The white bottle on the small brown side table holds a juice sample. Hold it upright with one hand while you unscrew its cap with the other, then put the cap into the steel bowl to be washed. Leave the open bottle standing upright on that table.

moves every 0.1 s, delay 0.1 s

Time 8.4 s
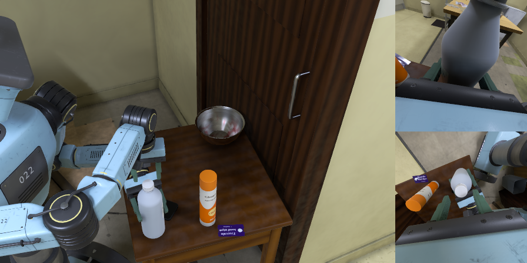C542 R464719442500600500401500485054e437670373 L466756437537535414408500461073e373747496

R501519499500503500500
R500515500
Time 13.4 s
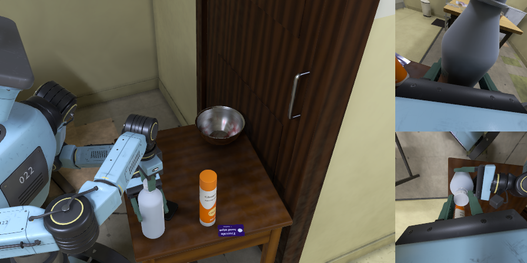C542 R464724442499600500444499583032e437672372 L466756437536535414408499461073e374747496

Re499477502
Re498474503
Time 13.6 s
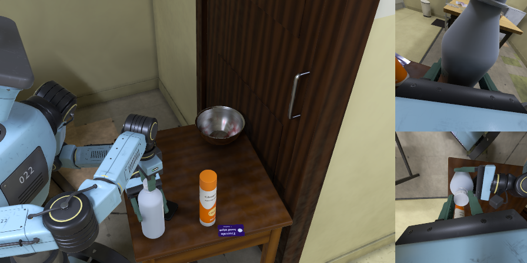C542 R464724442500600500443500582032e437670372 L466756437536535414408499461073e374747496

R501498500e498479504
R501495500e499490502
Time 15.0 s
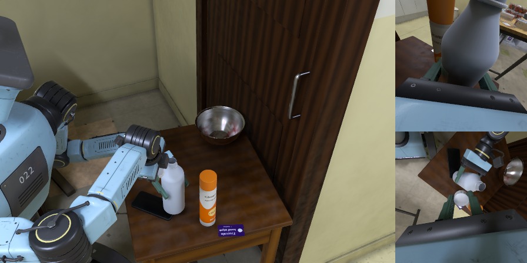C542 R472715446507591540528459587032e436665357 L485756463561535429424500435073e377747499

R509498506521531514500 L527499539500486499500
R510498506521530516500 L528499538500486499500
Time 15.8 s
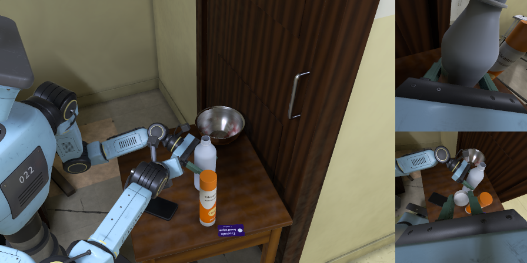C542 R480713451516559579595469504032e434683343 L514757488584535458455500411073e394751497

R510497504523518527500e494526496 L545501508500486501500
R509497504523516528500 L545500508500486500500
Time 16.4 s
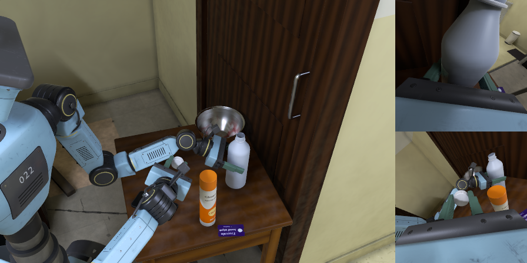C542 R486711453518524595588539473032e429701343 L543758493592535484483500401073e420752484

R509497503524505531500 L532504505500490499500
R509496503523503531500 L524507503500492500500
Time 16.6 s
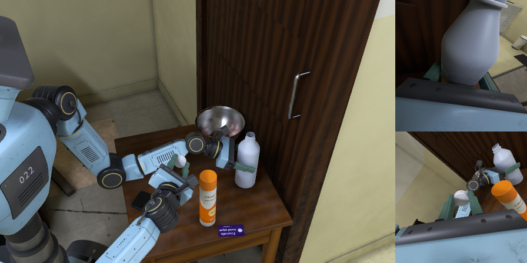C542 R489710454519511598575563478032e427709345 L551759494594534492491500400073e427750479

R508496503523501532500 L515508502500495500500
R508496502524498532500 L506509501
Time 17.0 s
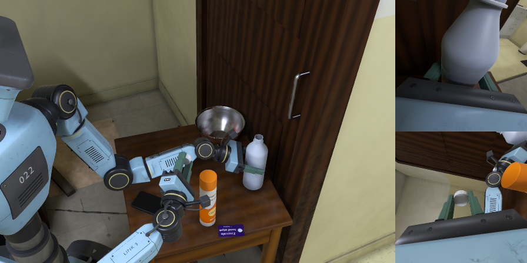C542 R492708455519485597536593507032e422720355 L556762495594534497497500400073e434748475

R506498501516495521500 L500503499
R504498501511497515500
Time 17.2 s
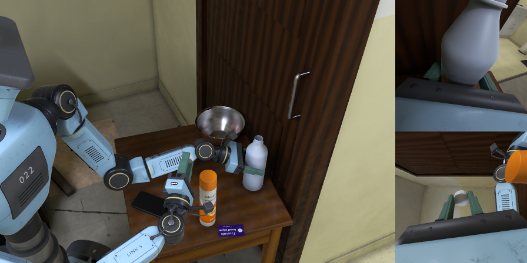C542 R494708455519475595518596521032e421722360 L557763495594534497497500400073e434748476

R502499501507498509500
hold
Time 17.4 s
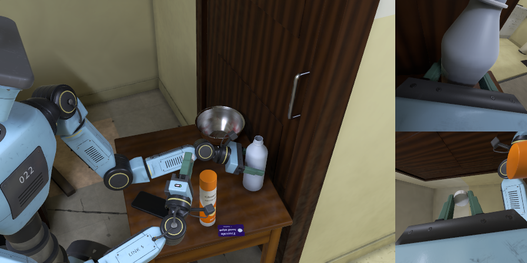C542 R495707455520470594508596529032e420723363 L557763495594534497497500400073e434748475

hold
hold
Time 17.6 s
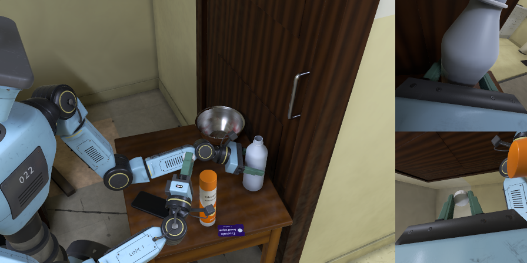C542 R495707455519469593506595530032e420723365 L557763495594534497497500400073e434748476

L500501500500500501538
hold
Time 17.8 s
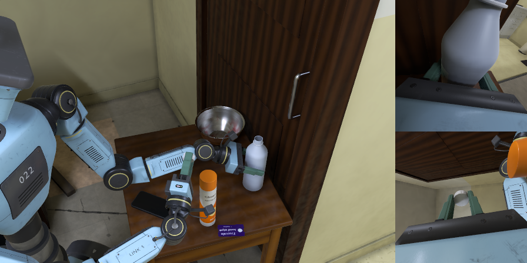C542 R495707455519469593506595530032e420723365 L557763495594534497497500400073e434748476

hold
hold
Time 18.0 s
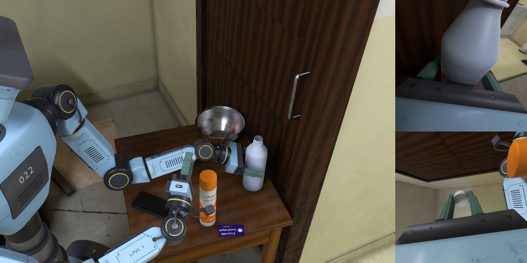C542 R495707455519469593507595530032e420723365 L557764495594534497497500400096e434748475

hold
hold
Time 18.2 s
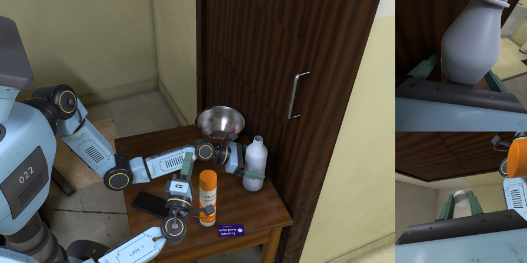C542 R495707455519469593507595530032e420723365 L557764495594535497497500400110e434748475

hold
hold
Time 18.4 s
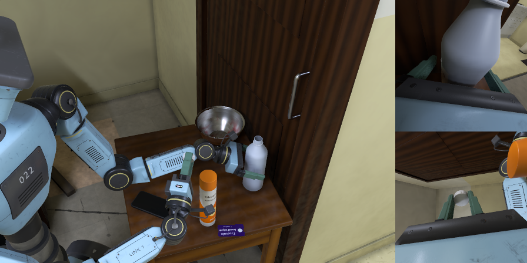C542 R495707455519469593507595530032e420723365 L557764495594535497497500400110e434748475

L499499500
L496498500
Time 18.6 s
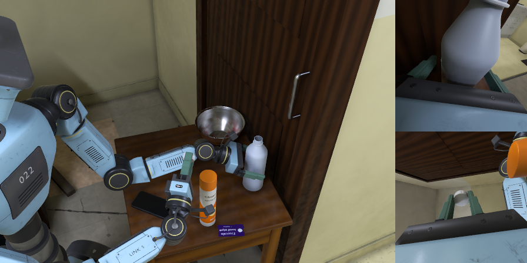C542 R495707455519469593507595530032e420723365 L557764495594535497497500400110e434748475

L489496500
L478492500e479508499
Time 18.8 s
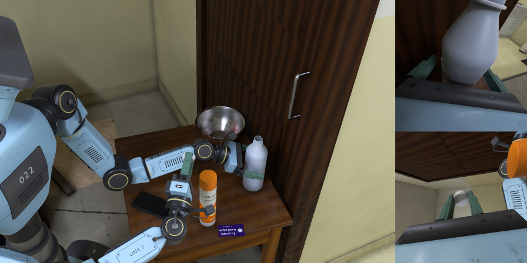C542 R495707455519469593507595530032e420723365 L555763495594535497497500400110e433748475

L468489500
L462486500500501500500
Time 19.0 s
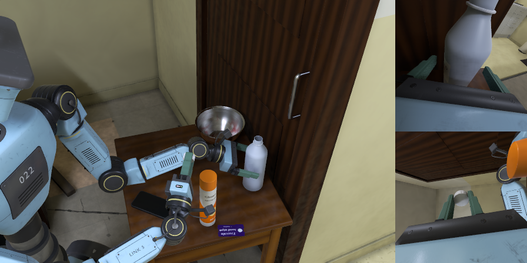C542 R495707455519469593507595530032e420723365 L550761495594535498497500400110e429749475

L461482498500504501500
L462477495501510502500
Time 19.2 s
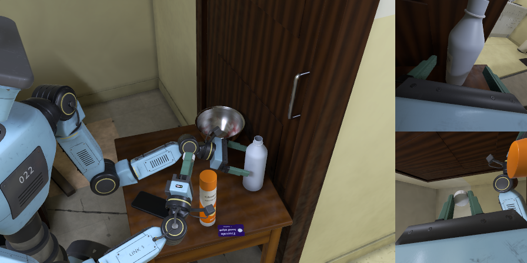C542 R495707455519469593507595530032e420723365 L541758495594535497496500400110e422752474

R500500500 L465472492502516504500
L468468489502522506500e488498546
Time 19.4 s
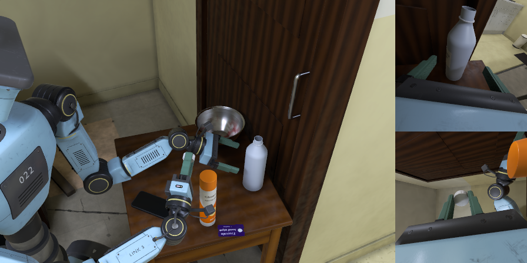C542 R495707455519469593507595530032e420723365 L533752494592537489488501401110e416753476

L470465486502527506460
L473465485502529506460
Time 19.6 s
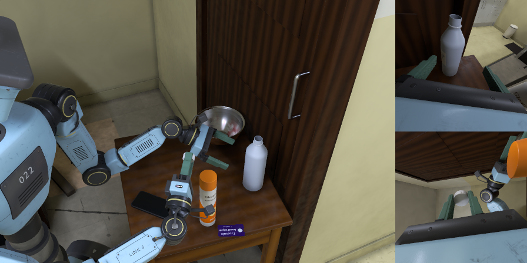C542 R495707455519469593507595530032e420723365 L526745492587541474471501404110e413753485

L476465486502529505460
L481467487501529504472
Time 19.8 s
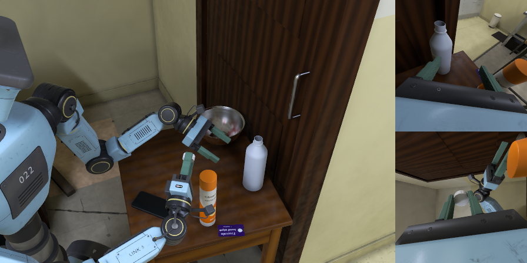C542 R495707455519469593507595530032e420723364 L520738489578545457452501412083e414751496

L483468488500530503500
L483467489499531502500
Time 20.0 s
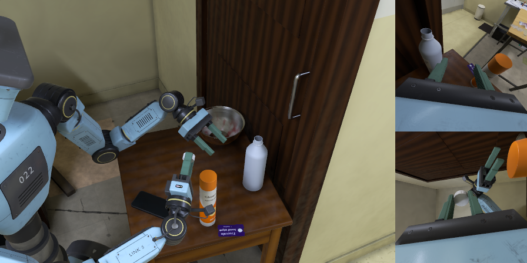C542 R495707455519469593507595530032e420723365 L517731486567547442435500424062e418747505

L483467489498530501500
L483467490497529500500
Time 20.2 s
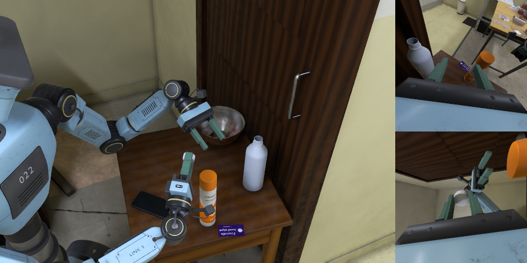C542 R495707455519469593507595530032e420723365 L513724484552547429419499441062e423742512

L483466490496529500500e528473521
L483466491496529499500e522467528
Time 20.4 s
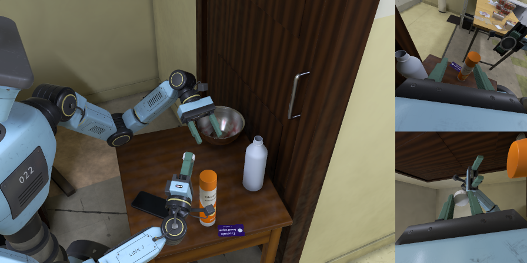C542 R495707455519469593507595530032e420723365 L509717482535545418409498459062e429737516

L482468491495529499500e517463531
L482471489494527499500e515465525
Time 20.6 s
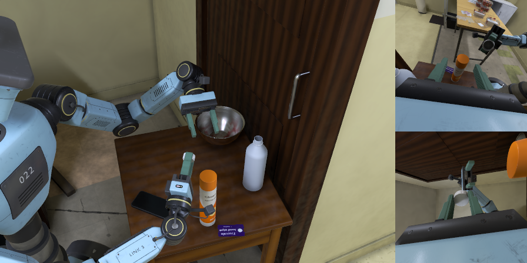C542 R495707455519469593507595530032e420723365 L505710480517542411402498480062e434730522

L484478484493524499500e513472517
L486491476493520499500e511486505
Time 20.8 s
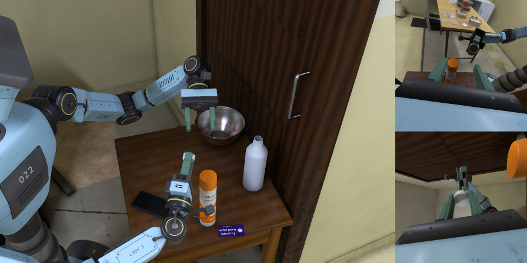C542 R495707455519469593507595530032e420723365 L502704477500538407400498499062e438723527

L489500473494515499500
L493504477496509499500
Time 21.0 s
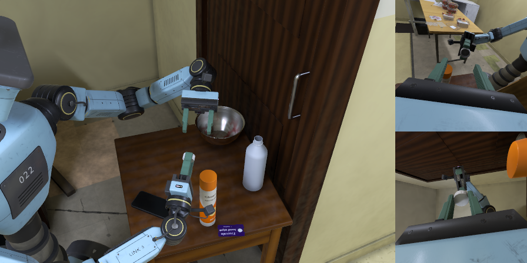C542 R495707455519469593507595530032e420723365 L499703471487533407401499513062e440719529

L496504485498505500500
L498502493
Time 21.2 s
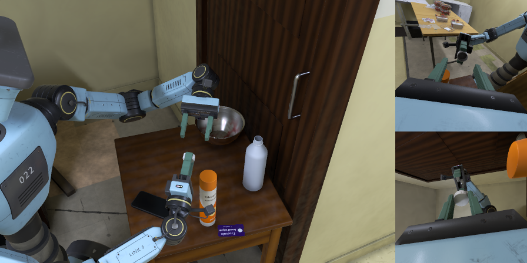C542 R495707455519469593507595530032e420723365 L497703467482531407402500519062e442720527

hold
hold
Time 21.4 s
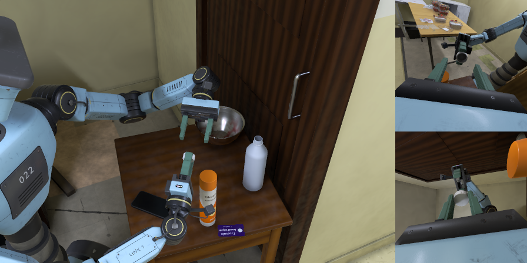C542 R495707455519469593507595530032e420723365 L497704466481531407402500520062e442721526

L499502497
L498504493
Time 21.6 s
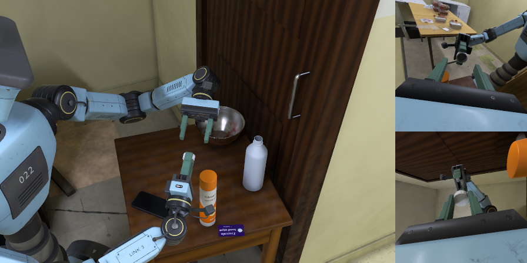C542 R495707455519469593507595530032e420723365 L497704466481531407402500520062e442721526

L496506487
L495508482500500499494
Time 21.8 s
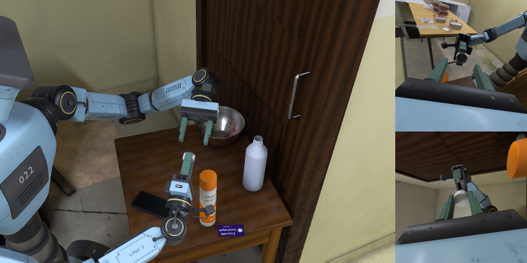C542 R495707455519469593507595530032e420723365 L497705464481531407402500520062e442721525

L494509479
L495509480
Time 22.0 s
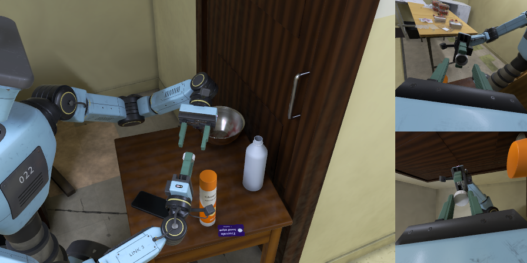C542 R495707455519469593507595530032e420723365 L495707460481531407402500520056e441723524

L496507482
L496506485
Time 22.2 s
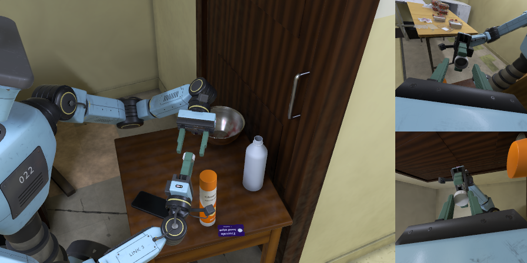C542 R495707455519469593507595530032e420723365 L494708455481531407402500520056e440725523

L498504489
L499502493
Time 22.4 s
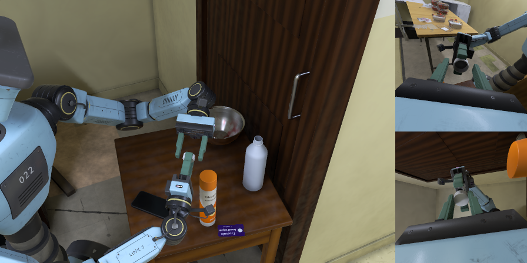C542 R495707455519469593507595530032e420723365 L493710452481531407402500520056e440726522

hold
hold
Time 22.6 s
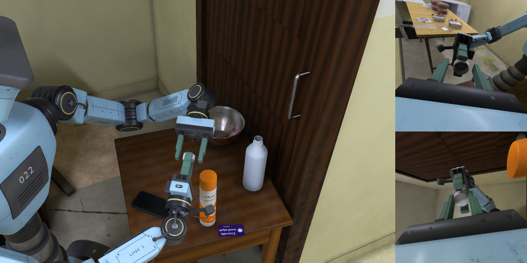C542 R495707455519469593507595530032e420723365 L493710451481531407402500520056e440727521

L500500500500500500460
L500500500500500500460
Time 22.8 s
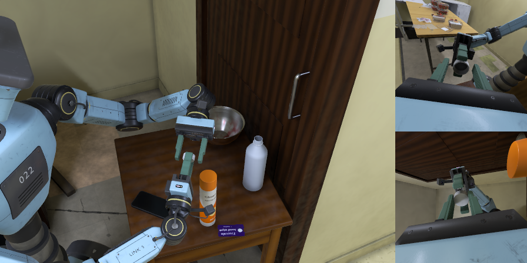C542 R495707455519469593507595530032e420723365 L493710451481531407402500520053e440727521

L500500500500500500460
L500500500500500500467
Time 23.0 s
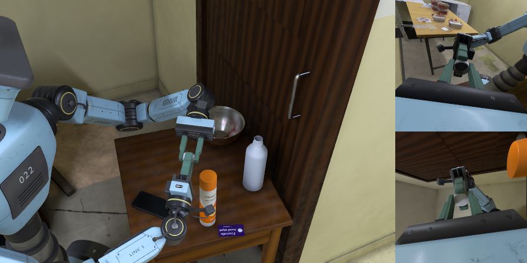C542 R495707455519469593507595530032e420723365 L493710451481531407402500520033e440727521

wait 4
R500500500500500500524
hold
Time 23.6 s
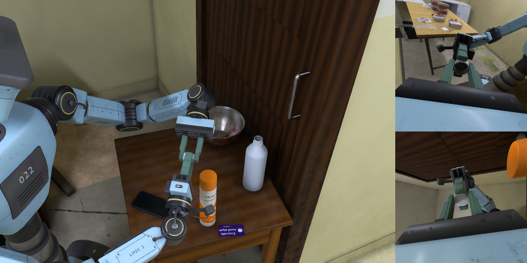C542 R495707455519469593507595530032e420723365 L493710451481531407402500520032e440727521

hold
hold
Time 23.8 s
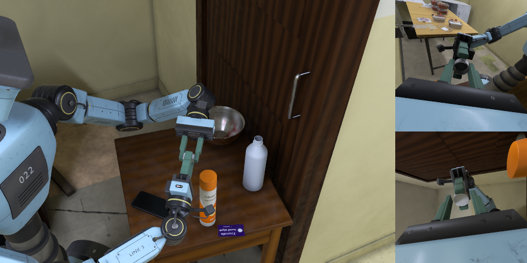C542 R495707455519469593507595530051e420723365 L493710451481531407402500520032e440727521

R500500499
R500500498
